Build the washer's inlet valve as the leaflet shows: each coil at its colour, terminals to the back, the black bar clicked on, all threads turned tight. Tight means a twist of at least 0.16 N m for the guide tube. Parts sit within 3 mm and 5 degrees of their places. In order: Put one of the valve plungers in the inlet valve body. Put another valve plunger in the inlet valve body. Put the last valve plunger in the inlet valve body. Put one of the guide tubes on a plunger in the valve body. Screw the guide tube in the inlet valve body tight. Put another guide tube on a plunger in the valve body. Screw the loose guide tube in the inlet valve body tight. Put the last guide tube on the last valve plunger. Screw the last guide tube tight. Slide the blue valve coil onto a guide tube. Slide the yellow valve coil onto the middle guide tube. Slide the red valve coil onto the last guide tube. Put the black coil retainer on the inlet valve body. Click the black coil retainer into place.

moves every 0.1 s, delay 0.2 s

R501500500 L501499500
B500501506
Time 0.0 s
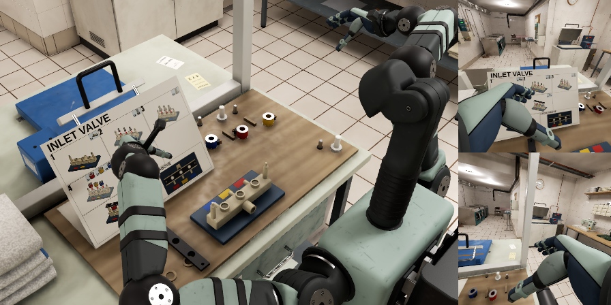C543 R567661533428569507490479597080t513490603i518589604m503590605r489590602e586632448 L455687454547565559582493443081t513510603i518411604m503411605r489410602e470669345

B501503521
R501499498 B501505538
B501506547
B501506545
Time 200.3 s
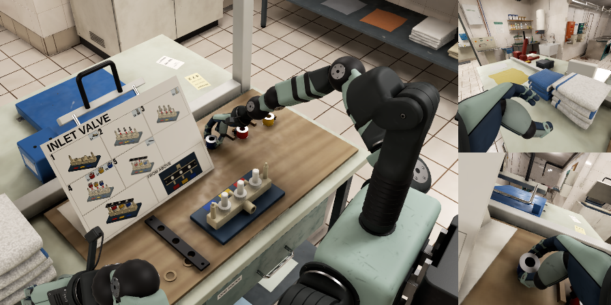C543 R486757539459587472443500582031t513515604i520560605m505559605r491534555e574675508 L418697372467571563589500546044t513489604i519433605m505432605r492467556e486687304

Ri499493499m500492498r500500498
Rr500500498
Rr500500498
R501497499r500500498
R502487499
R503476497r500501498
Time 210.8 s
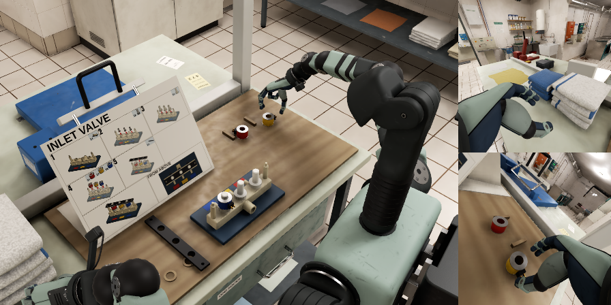C543 R535750570489597477410500543054t512506605i520573605m505573605r491534556e601682515 L418697372467571563589500546044t513489604i519433605m505432605r492467556e486687304

R499504496
R497510493
R496512492
R497510493
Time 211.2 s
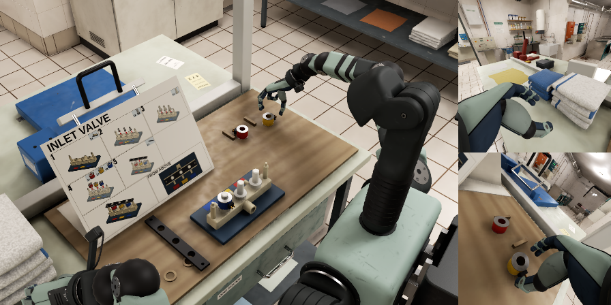C543 R534752569489597476410500543054t512506605i520573605m505573605r491534556e601683515 L418697372467571563589500546044t513489604i519433605m505432605r492467556e486687304

R499507494
R500504496
R500502497
hold
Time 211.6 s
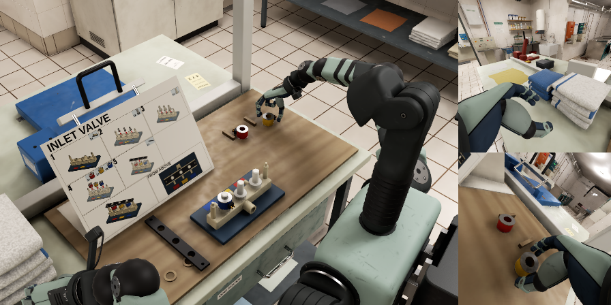C543 R533756566489597476410500543054t512506605i520573605m505573605r491534556e601684515 L418697372467571563589500546044t513489604i519433605m505432605r492467556e486687304

R501500499
Rt500502500i500499500m500498500
Rt500505500i500495500m500495500
hold
Rt500505500i500495500m500495500
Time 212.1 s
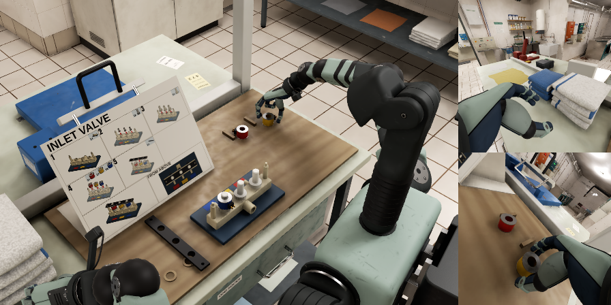C543 R532757566489597476410500543051t512508605i520571605m505571605r491534556e601684515 L418697372467571563589500546044t513489604i519433605m505432605r492467556e486687304

Rt500504500i500495500m500495500
Rt500504500i500495500m500495500
Rt500504500i500495500m500495500
Rt500504500i500495500m500495500
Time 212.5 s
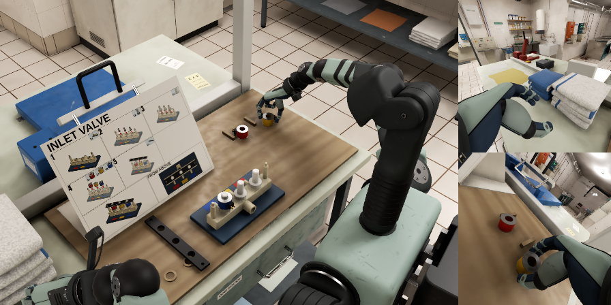C543 R533757566489597476410500543040t513513605i520566605m505565605r491534556e601684515 L418697372467571563589500546044t513489604i519433605m505432605r492467556e486687304

Rt500504500i500494500m500495500
Rt500504500i500494500m500495500
Rt500501500i500499500m500499500
Rt500507499i499498499m500498499r500500499
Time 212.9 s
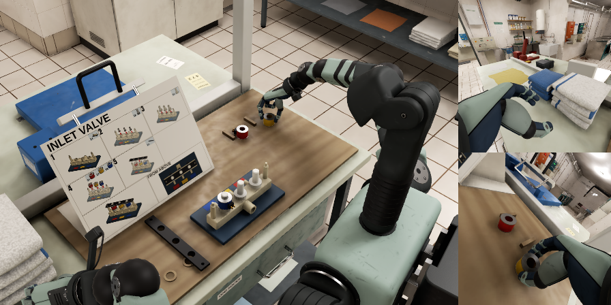C543 R532757566489597476410500543031t513516605i520560606m505560605r491534556e601684515 L418697372467571563589500546044t513489604i519433605m505432605r492467556e486687304

Rt501512497i499495498m500496498r500500497
Rt501515497i499493499m500494498
Ri499493499
Rt501514497i499492498m500493498r500500498
Rr500500498
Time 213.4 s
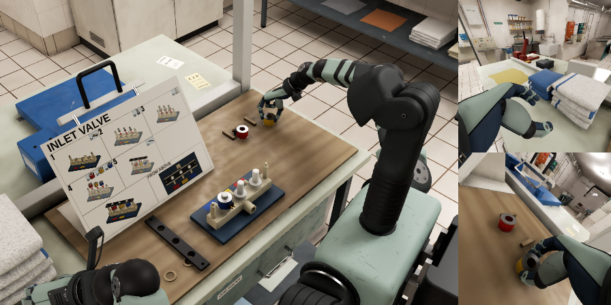C543 R533757566489597476410500543029t513518604i520559605m505560605r491534553e601684515 L418697372467571563589500546044t513489604i519433605m505432605r492467556e486687304

Rr500500498
Rr500500498
R501497499
R501487499i499493499r500501498
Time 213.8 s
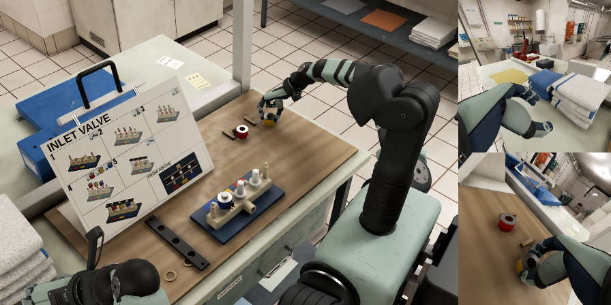C543 R533757566489597476410500543028t513518604i520558605m506559605r491534551e601684515 L418697372467571563589500546044t513489604i519433605m505432605r492467556e486687304

R500476496500501500500
R497472485500506500500
R494474472500512500500r500501498e523481491
R490476457500518500500
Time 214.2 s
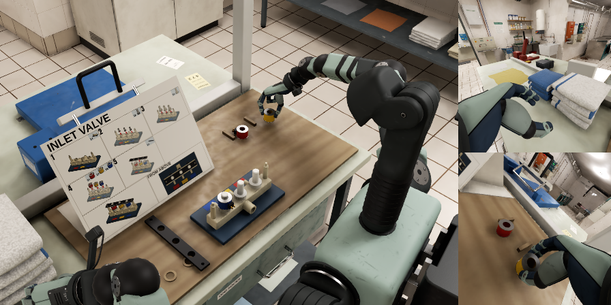C543 R532750565488597477410500544028t513518604i520559606m506559605r491535549e602681514 L418697373467571563589500546044t513489604i519433605m505432605r492467556e486687304

R487477446500523500500
R485478440500525500500
R484478438500526500500
R484479439500526500500
